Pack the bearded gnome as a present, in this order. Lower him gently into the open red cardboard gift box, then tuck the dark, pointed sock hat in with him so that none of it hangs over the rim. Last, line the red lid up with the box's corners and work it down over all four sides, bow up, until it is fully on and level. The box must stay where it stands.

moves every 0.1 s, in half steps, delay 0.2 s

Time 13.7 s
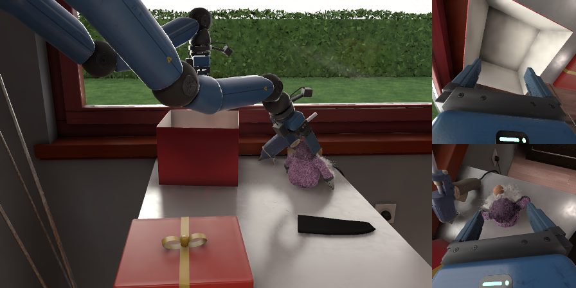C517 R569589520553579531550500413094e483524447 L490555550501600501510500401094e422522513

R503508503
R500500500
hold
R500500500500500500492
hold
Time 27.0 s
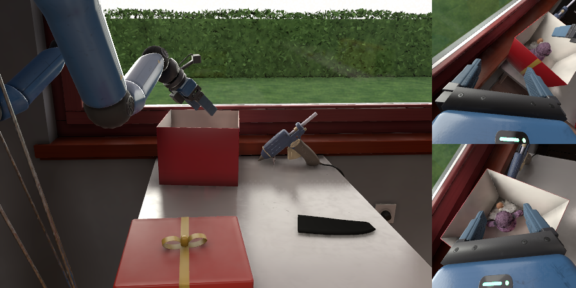C517 R496559542563567540554500416081e445541441 L426555564564564543556500417094e360549472

R579500401501520498500
R576500403501520498500
R574504404500522500500
R574510404500520500500
R572520404498520499500
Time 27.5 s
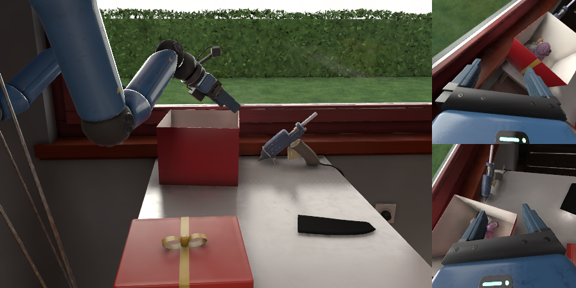C517 R516556516571564529538500407075e448546428 L427555564564564543556500417094e360549472

R569528405498520499500
R569536407501520498500
R567542406501520498500
R562548409500520500500
R560554411500518500500
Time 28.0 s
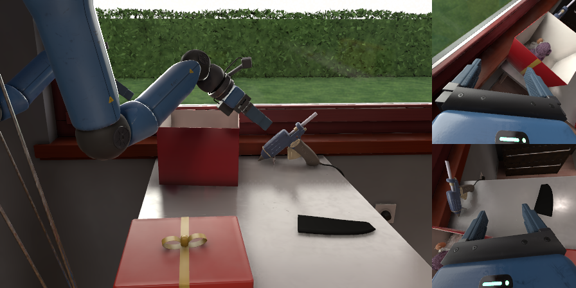C517 R538565487575564514518500402075e448548417 L427555564564564543556500417094e360549472

R559556412498518499500
R559560414498518499500
R558562416501518498500
R556564422500516500500
R549572443500512500500
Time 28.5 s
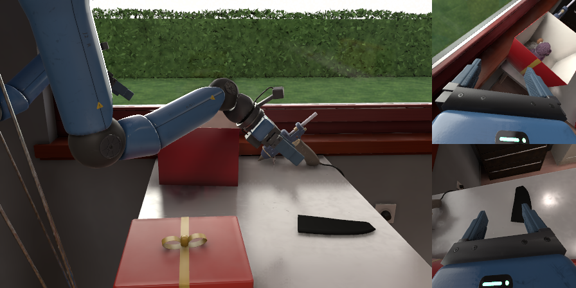C517 R554581462577564500500500400075e448549411 L427555564564564543556500417094e360549472

R541574465
R527560485500502500500
R513538497500502500500
R504516501
hold
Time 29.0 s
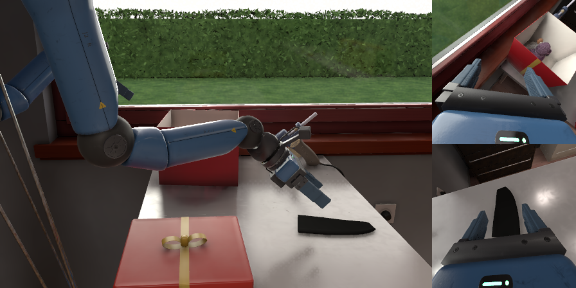C517 R564597453576565496494500400075e453548413 L427555564564564543556500417094e360549472

hold
R504512501
R510530501
R519546499
R521554498
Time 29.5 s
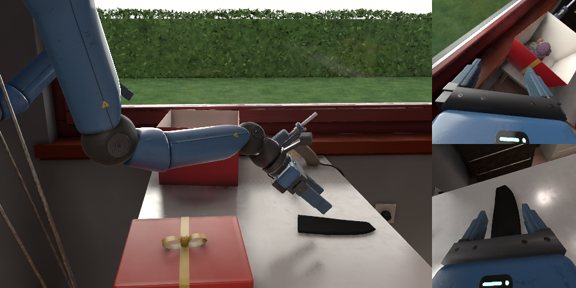C517 R565600453576565496494500400075e454548414 L426555564564564543556500417094e360549472

R517546498
R510530501
R504514501
hold
hold
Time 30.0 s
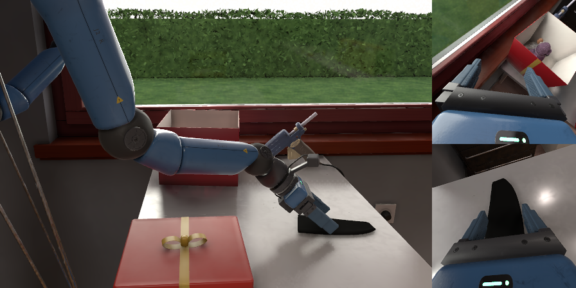C517 R569612453576564496494500400075e460546417 L427555564564564543556500417094e360549472

R500500500500500500490
R500500500500500500490
R500500500500500500490
R500500500500500500490
R500500500500500500490
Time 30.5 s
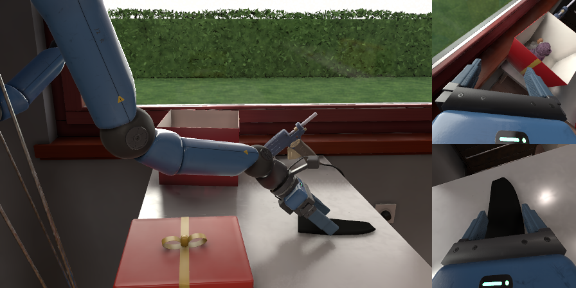C517 R569612453576564496494500400065e460546417 L427555564564564543556500417094e360549472

R501500498500500500490
R501500498500500500490
R500500500500500500490
R500500500500500500490
R500500500500500500490
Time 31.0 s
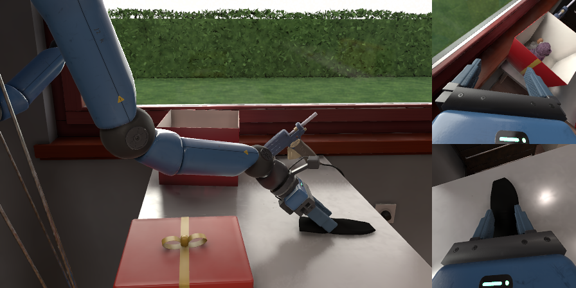C517 R569612453576564496494500400041e460546417 L427555564564564543556500417094e360549472

R500500500500500500490
R500500500500500500490
R500500500500500500490
R500500500500500500490
R500500500500500500492
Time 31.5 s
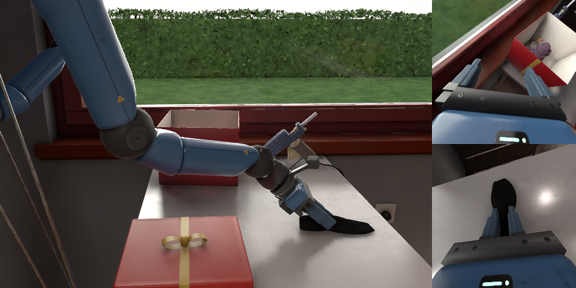C517 R569612453577564496494500400016e460546417 L427555564564564543556500417094e360549472

R500500500500500500493
R500500500500500500495
R500500500500500500495
R500500500500500500495
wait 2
R500496500 L500496500
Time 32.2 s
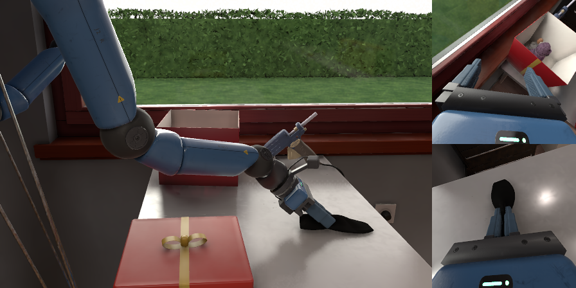C517 R569612453577564496494500400010e460546417 L427555564564564543556500417094e360549472

R500486500e500484500 L500484500e500484500
R500470500e502466501 L500468500e498466499
R500456500e500458500 L500456500e500458500
R498448499e497460497 L499450498e501460504
R499450498e497462497 L499450498e501460504
R501458498e500460500 L500458500e500460500
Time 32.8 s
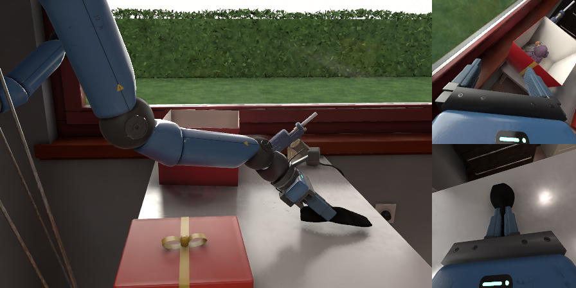C517 R569602453577564496494500400010e460538416 L427545564564564543556500417094e360541472

R500460500e502460501 L502460501e500460500
R500460500e502460501 L500460500e500460500
R500460500e500460500 L500460500e500460500
R500462500e502460501 L500462500e500460500
R500470500e505458504 L500470500e497460495
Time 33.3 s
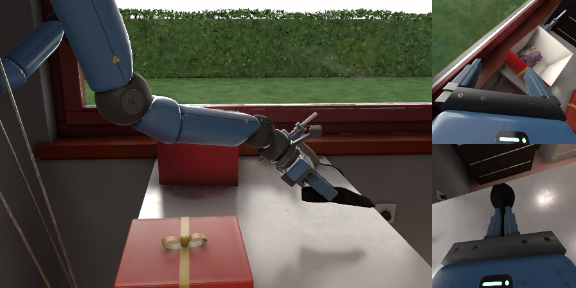C517 R569592453577564496494500400010e460527416 L427535564564564543556500417094e360530473

R500484500e505472504 Le498472493
hold
L500500500
hold
hold
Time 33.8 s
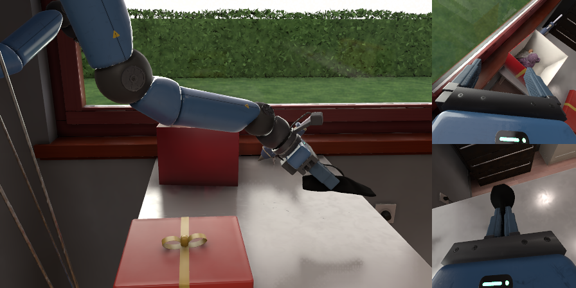C517 R569587453577564496494500400010e460521417 L427530564564564543556500417094e360524472

hold
R492492508
R483482518500498500500
R468464533500496500500
R456448548500496500500
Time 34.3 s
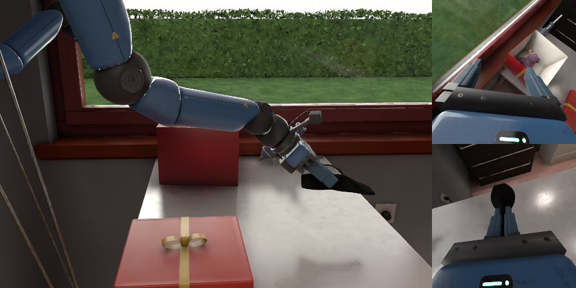C517 R566584456577564496495500400010e459521416 L427530564564564543556500417094e360524472

R444438561500496500500
R438432566498494499500
R436430568498494499500
R438428568500494500500
R438430568500494500500
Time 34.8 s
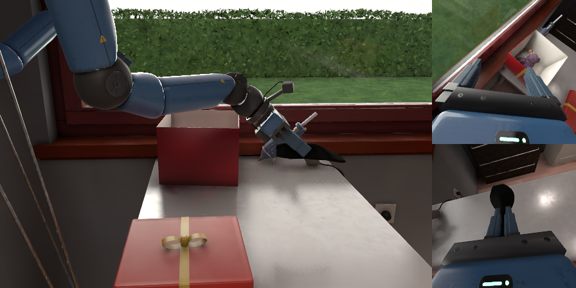C517 R552568472577564499499500400010e450523416 L427530564564564543556500417094e360524472

R438434568499494502500
R435438571501494502500
R429446576501494502500
R426456581499492504500
R424468583498492506500
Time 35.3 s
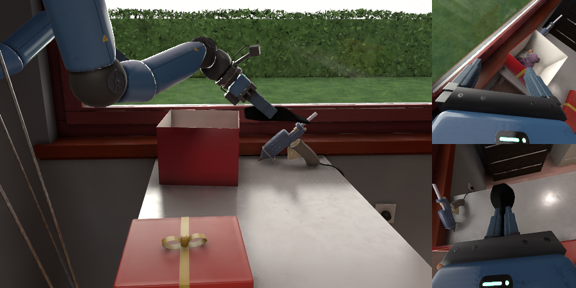C517 R533550491576565504504500400010e448522421 L427530564564564543556500417094e360524472

R423482585500492506500
R421494584500492506500
R419500584500492508500
R419506584499492510500
R419514584499492510500
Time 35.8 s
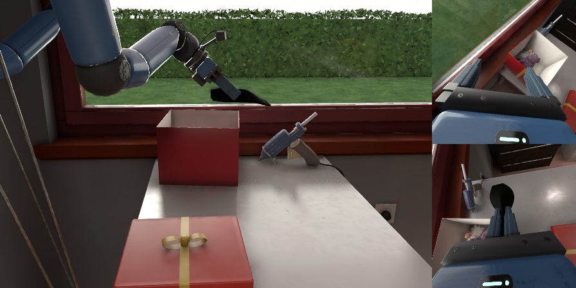C517 R511546514572569508511500401010e447519434 L427530564564564543556500417094e360524472

R425524579499492512500
R438546562498494516500
R455568544497496520500
R475582524499496520500
R488588507499498520500
